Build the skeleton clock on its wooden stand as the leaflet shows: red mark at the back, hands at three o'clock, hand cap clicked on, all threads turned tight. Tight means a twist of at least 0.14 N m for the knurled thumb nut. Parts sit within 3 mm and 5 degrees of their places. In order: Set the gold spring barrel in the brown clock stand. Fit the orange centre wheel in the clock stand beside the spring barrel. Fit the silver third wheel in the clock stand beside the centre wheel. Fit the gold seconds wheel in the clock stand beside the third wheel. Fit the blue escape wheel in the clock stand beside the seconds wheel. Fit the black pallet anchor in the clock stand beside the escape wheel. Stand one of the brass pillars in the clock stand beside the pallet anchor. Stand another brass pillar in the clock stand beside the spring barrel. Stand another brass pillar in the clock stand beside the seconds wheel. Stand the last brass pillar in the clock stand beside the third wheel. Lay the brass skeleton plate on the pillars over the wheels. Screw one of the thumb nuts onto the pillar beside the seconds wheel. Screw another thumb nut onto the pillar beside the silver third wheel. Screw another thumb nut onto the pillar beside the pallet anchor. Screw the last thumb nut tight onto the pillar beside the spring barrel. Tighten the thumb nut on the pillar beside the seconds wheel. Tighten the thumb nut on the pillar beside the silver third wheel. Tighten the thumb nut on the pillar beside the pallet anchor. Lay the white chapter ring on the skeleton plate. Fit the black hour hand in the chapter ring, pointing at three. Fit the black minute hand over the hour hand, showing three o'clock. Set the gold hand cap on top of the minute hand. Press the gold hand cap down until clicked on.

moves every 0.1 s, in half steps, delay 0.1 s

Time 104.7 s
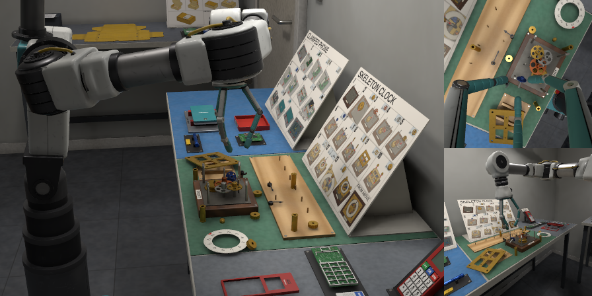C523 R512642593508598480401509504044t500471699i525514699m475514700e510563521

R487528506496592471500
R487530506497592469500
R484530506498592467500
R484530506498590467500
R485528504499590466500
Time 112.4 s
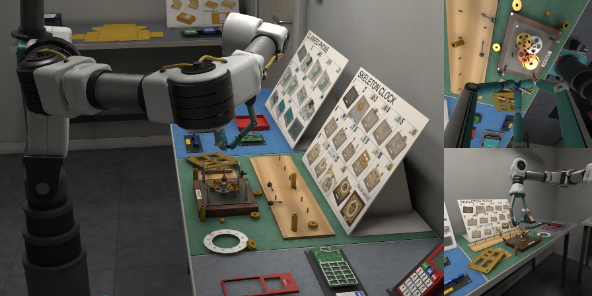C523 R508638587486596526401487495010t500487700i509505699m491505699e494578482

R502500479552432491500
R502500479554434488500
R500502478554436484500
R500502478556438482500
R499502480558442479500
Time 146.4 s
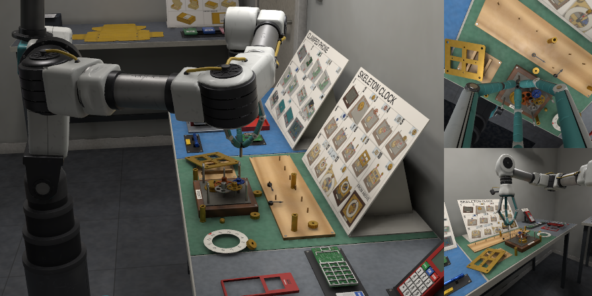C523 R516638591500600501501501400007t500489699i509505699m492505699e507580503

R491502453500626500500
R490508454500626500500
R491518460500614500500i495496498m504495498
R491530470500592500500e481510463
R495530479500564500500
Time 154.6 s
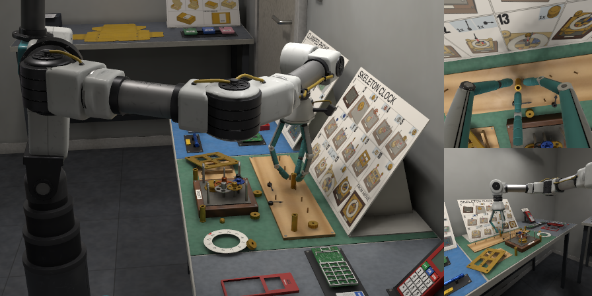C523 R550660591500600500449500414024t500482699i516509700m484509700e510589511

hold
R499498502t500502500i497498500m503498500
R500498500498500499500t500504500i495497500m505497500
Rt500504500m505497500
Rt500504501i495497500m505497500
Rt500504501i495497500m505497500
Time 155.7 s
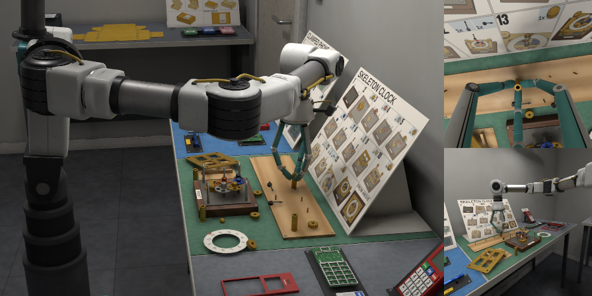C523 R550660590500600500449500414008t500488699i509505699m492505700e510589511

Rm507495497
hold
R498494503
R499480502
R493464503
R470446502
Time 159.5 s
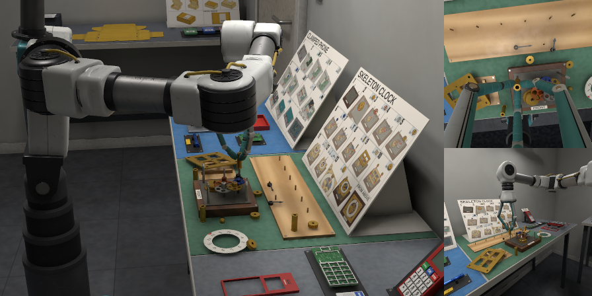C523 R516647591502600499452500412008t500488700i508505700m491504700e508583505

R496514502i495495497
R498514503
R498514503
R499514502
R499514502
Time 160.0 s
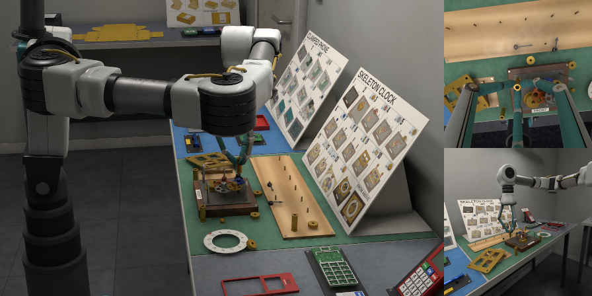C523 R515650591502600499452500412008t500488700i509505699m492504700e508584504

R497514501
R499514502
R499514502
R499514502
R499514502
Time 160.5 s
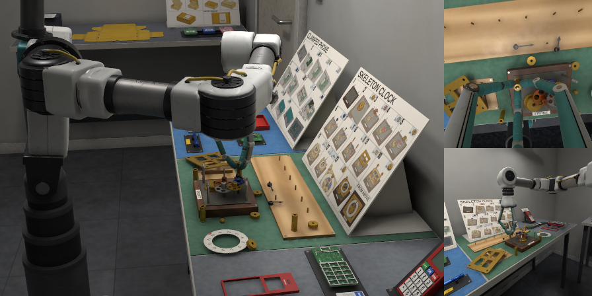C523 R516653591502600499452500412008t500488700i509505699m492504700e507586504

R499510502
R498506503
hold
hold
hold
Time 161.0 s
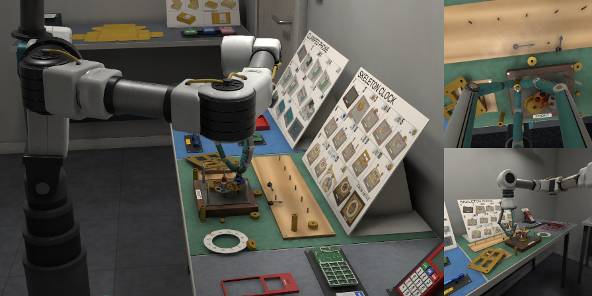C523 R515655591502600499452500412008t500488700i509505699m492504700e507587504

R499500502t500504498i495496498m506497497
Rt500501499i498499499m502499499
Rt500499500i501500500m499500500
Rt500498500i501500500m499500500
Rt500498500i502501500m498500500
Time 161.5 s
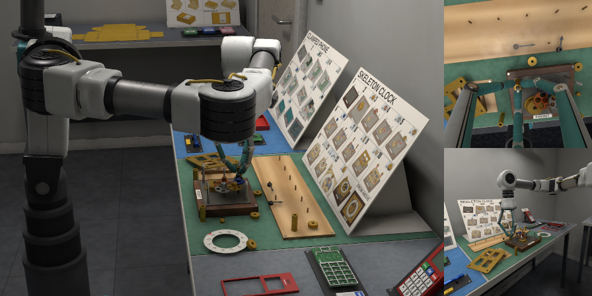C523 R516656591502600499452500412012t500486699i511506699m490505700e507587504

Rt500497500i502501500m498501500
Rt500495500i505503500m494503500
Rm494504500
Rm496503500
hold
R496492502
R491466503500496500500
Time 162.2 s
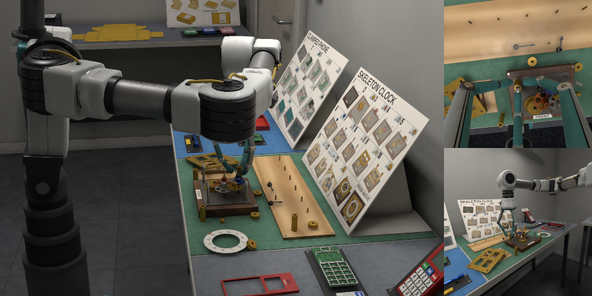C523 R516656591502600499452500412024t500481699i515509699m484509700e507587504

R480442508500490500500
R444436523499472502500
R405454537499454502500
R376490549501440503500
R367524551501434503500e518512553
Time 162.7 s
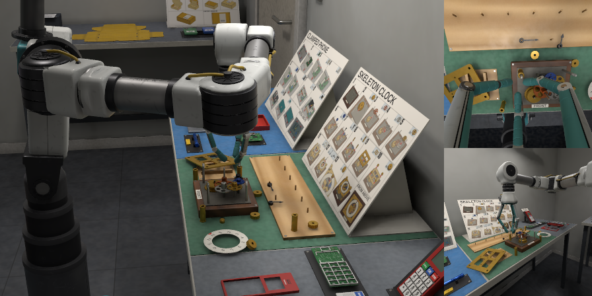C523 R507647595502600499466500406024t500481699i516509699m484509700e509583509

R384548543501442503500
R411556532501454503500
R446542519501472503500
hold
R488508504
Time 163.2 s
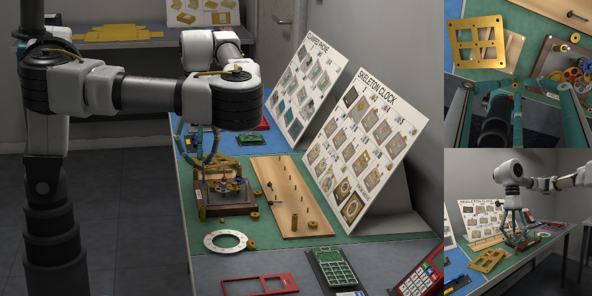C523 R489655602500600499498499400024t500481699i516509699m484509700e512587517

hold
hold
hold
R497512501
R496524502
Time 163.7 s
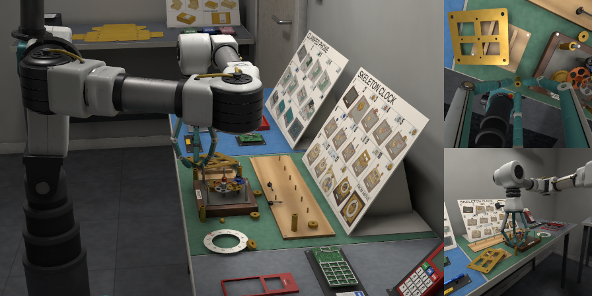C523 R488656602500600500500500400024t500481699i516509699m484509700e512588517

R496532502
R496532502
R497522501
R497512501
hold
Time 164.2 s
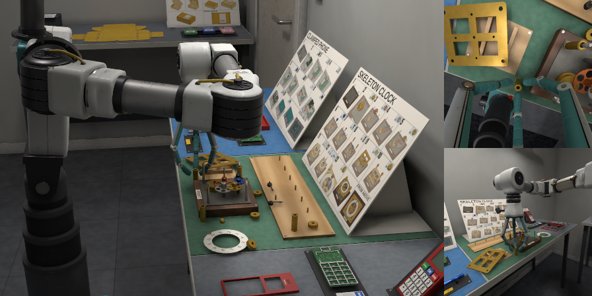C523 R488662602500600500499500400024t500481699i516509699m484509700e511591517

hold
hold
R498498503t500502500i498499500m503498500
Rt500504500i496498500m505497500
Rt500504500i496498500m505497500
Rt500504500i496498500m505497500
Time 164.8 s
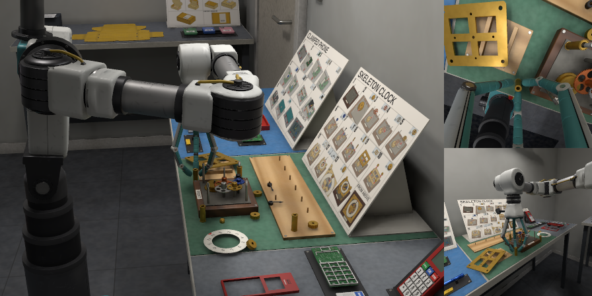C523 R488662602500600500499500400016t500485699i512507699m488507700e511591517

Rt500504500i496498500m505497500
Rt500504500i496498500m505497499
Rt500504500i496497500m502499499
Rt500503499i496497498m505497498
Rt500505498i492496497m509495497
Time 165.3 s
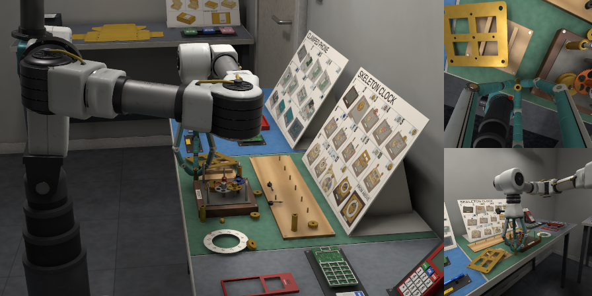C523 R488662602500600500499500400009t500488700i510506700m491505700e511591517

Rt500504498i494496497m508496497
Rt500503499i495497498m506497498
hold
R497494501
R497480501
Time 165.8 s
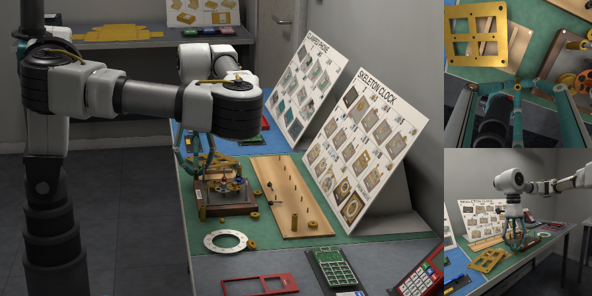C523 R488662602500600500500500400009t500488699i510505700m492504700e511591517

R497460501501500498500
R498428499
R503402492501498498500
R512396465501496498500t500504499i494497498
R524406436i494497497
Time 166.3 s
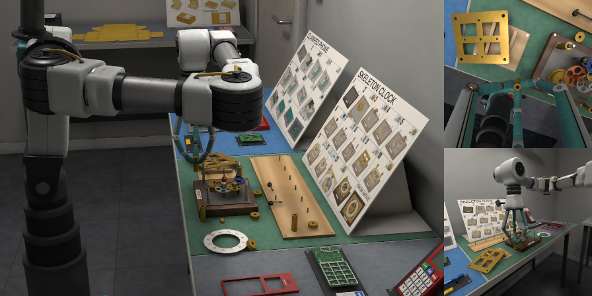C523 R488649601501600501500501400009t500488699i510505700m492504700e511584515

R526434421501496498500t500504498
R525460427501496498500m506496497
R516480451
R507490476498498499500
Ri494496498m506497498
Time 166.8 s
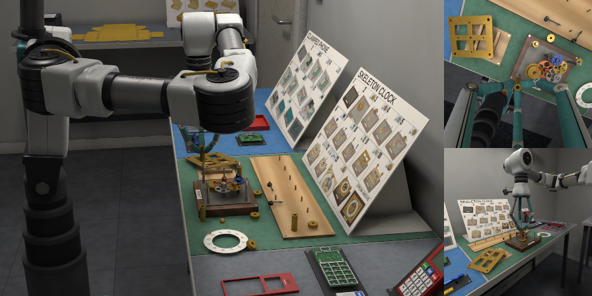C523 R493641588502600502503502400009t500488699i509505699m492504699e506581501

hold
Rt500505499
Rm507496498
R499498502
R501500503497500501500
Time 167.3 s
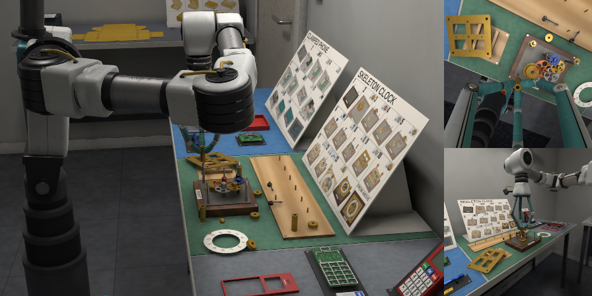C523 R493641588502600501503501400008t500488699i510505699m492504700e506581502

R501502503
R501504503
R499506502499500502500
R499506502
hold
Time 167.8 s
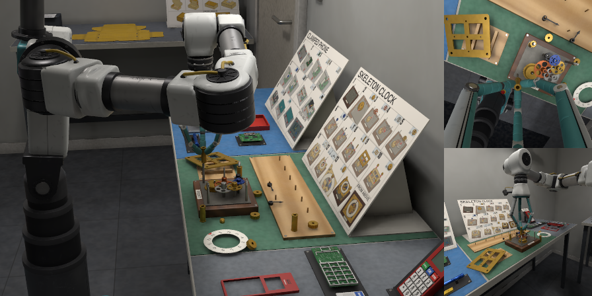C523 R493642588501600500503500400008t500488699i510505699m492504700e507582502

R499504502
R497504501
R497506501
R497510501
R496514502
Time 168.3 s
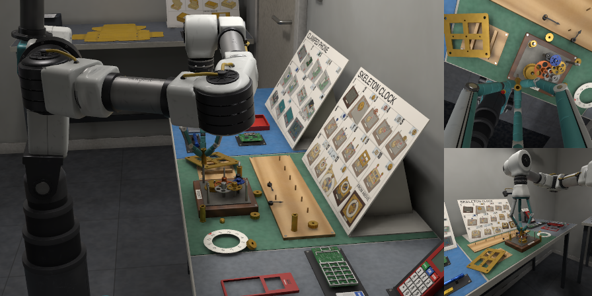C523 R493643588501600500503500400008t500488699i510505699m492504700e506582502

R499496502
hold
hold
hold
R496496502
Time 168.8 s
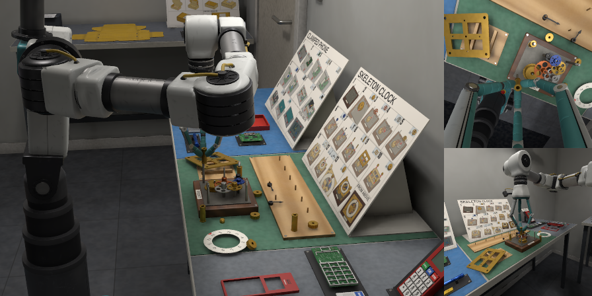C523 R494643588501600500503500400008t500488699i510506699m493504700e506582502

hold
R496496502
R496490502
R496486502
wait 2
R499494502
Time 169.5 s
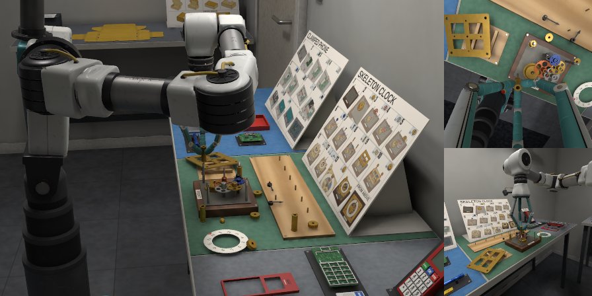C523 R493641588501600500503500400008t500488699i510506699m493504700e507582502

Ri493495497m506498497
hold
hold
Rt500503499i495496498m504498499
R497500501498500499500
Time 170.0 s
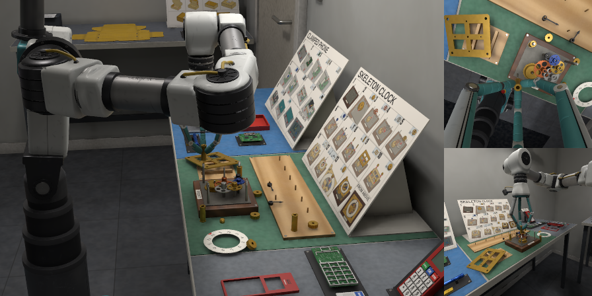C523 R493641588501600500503500400008t500488699i510505699m493504699e507581502

R497502501i494496498
R497504501
R497504501
R497504501
R497504501
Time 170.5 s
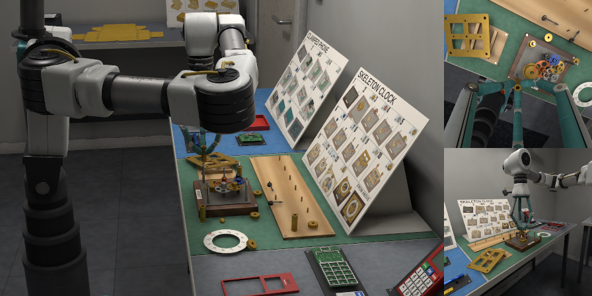C523 R493642588501600499503499400009t500488699i510505699m492504700e507582502

R497504501
R496504502
R498506503
R497510505
R498512503
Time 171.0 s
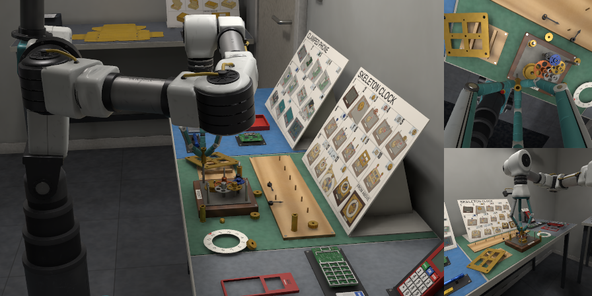C523 R493643588501600499503499400009t500488699i510505699m492504700e507582502

R498514503
R498514503
R498514503
R498514503
R497514501
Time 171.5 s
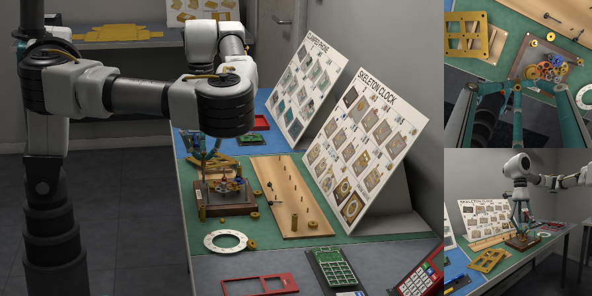C523 R493646588501600499503499400009t500488699i510505699m492504700e507584503

R497514501
R497514501
R499514502
R499514502
R499514502
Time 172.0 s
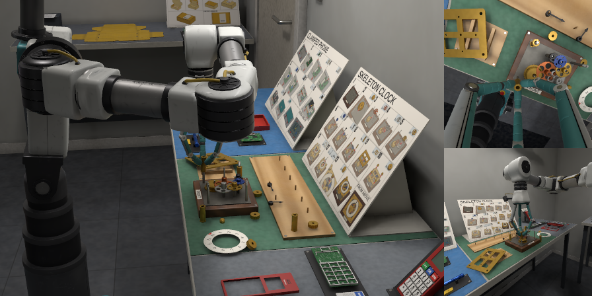C523 R493649588501600499503499400009t500488699i510505699m492504700e507586502

R499514502
R499514502
R499514502
R499514502
R498514503
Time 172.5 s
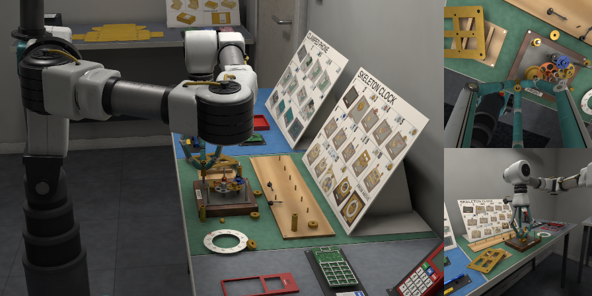C523 R493652588501600499503499400009t500488699i509505699m492504700e506588502

R498514503t500505499i495495498
R498514503t500505498m506497497
R499510502
R499506502t500504499i495495498m505498498
Rt500503499
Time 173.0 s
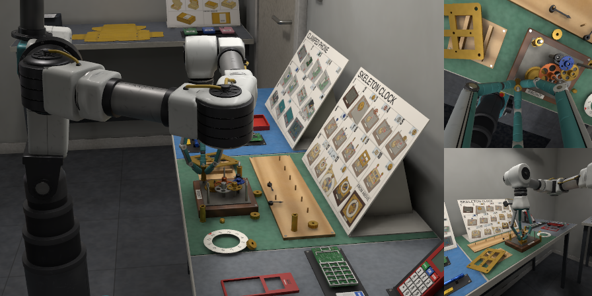C523 R493655588501600499503499400008t500489699i509506699m492504699e506589502

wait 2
Rt500502499i497497498m503499499
Rt500501500i499499500m501500500
Rt500499500i501500500m499500500
Rt500498500i501501500m499501500
Rt500498500i502501500m498501500
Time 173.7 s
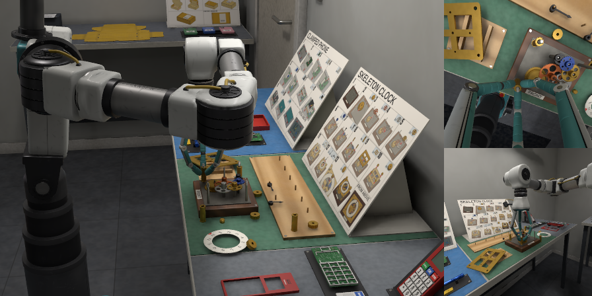C523 R493655588501600499503499400011t500487699i510506700m490505700e506589502

Rt500497500i503501500m498501500
Rt500496500i505503500m494503499
hold
hold
Rm499501500
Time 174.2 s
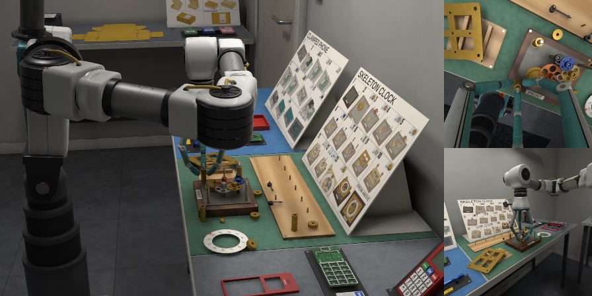C523 R493655588501600499503499400023t500482699i515509699m484508699e506589502

R497490501
R502462497
R516436484500502500500
R543424457500508500500
R571434427499512502500
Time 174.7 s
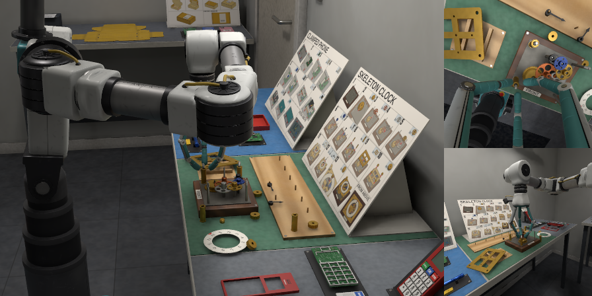C523 R496648586501600499502499400023t500482699i515509699m484509699e505586500

R597460402500516500500e443482399
R611486389500516500500e434492393
R618504382500516500500
R620514378500516500500
R620518378500516500500
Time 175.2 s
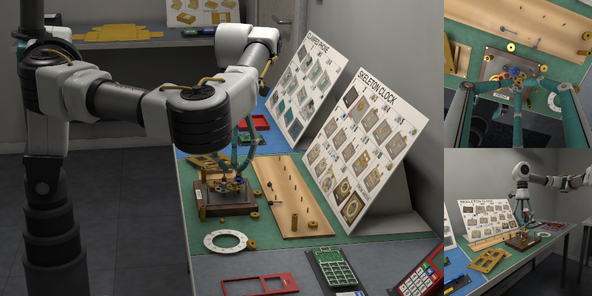C523 R517645566500600500491500400023t500482699i515509699m484509699e494584481

R620520378498516499500
R618522382498516499500
R611526389498516499500
R590536409499514497500
R565538433
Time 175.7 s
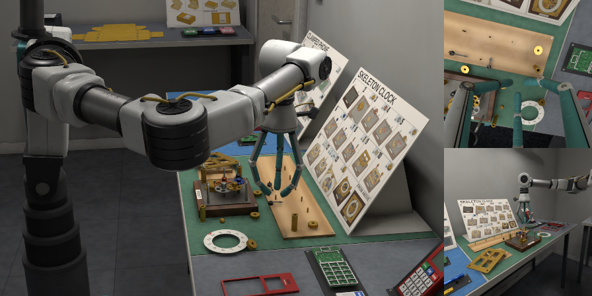C523 R539650544499600500481500402023t500482699i516509699m484509699e487586473

R537530460
hold
hold
hold
hold
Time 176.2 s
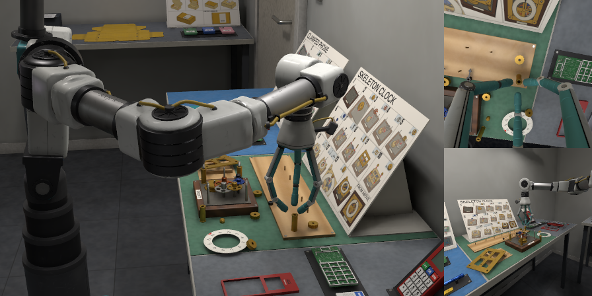C523 R544654538500600500479500402023t500482699i516509699m484509699e486588472

hold
R501510503500502500500
R504522501
R504532501
R503532502
R501522503500500500500
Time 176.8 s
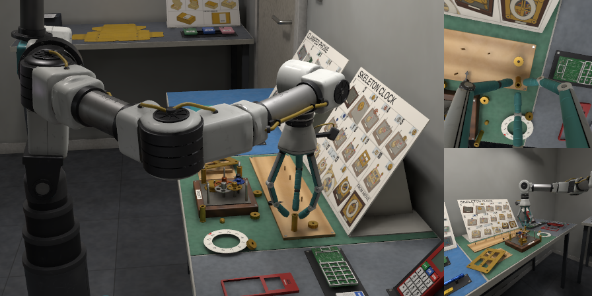C523 R545658538500600500478500402023t500482699i516509699m484509699e486589472

hold
hold
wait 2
Rt500501500i498498500m502499500
Rt500503500i496497500m504498500
hold
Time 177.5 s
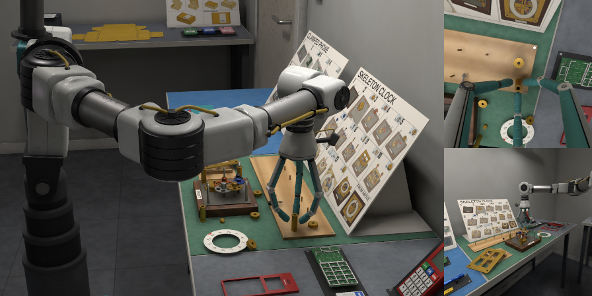C523 R545660538500600500478500402022t500483699i515509699m485508699e486590472

Rt500503500i496498500m504498500
Rt500503500i496498500m504498500
Rt500503500i496498500
Rt500503500i496498500m504498500
Rt500500501i499500500m500500501
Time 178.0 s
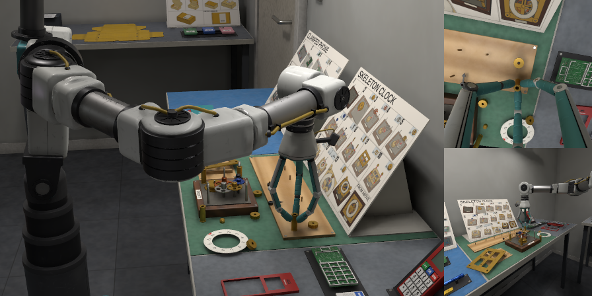C523 R545660538500600500478500402011t500487699i509505700m490506699e486590472

Rt500503499i495497498m505497498
R497498501t500504498i493496497m507496497
Rt500506498i492495497m508495497
hold
hold
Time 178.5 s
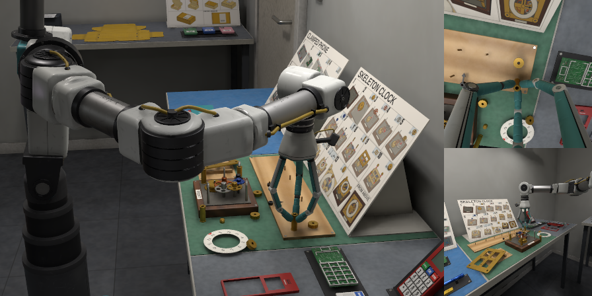C523 R545660538500600500478500402008t500488699i508505699m491505699e486590472

R499480502
R494462506
R477442523e503478502
R452432547500498500500
R425430575500496500500
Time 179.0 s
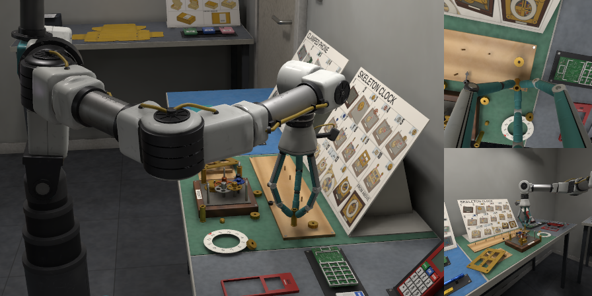C523 R544655540500600500478500402008t500488699i508505699m491505699e486587472

R404434597
R396440604498496499500
R397446600498496499500
R412458585500496500500
R430472564
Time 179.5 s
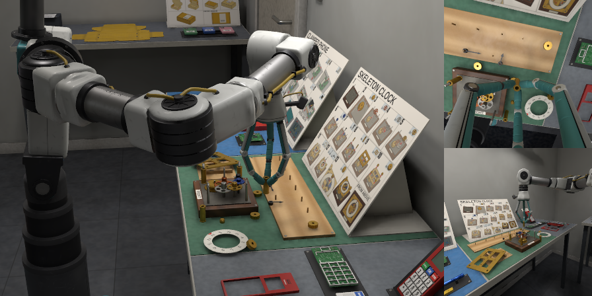C523 R527643557501600499481500402008t500488699i508505699m491505699e492584478

R455484542
hold
Ri494495497m506495497
hold
hold
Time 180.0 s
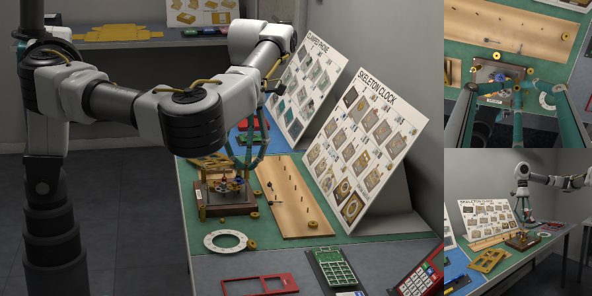C523 R519641564500600500482500402008t500488699i508504699m491505699e494583481

hold
R499500502
R499502502501498498500
R499504502e494498494
R497504501
R497504501
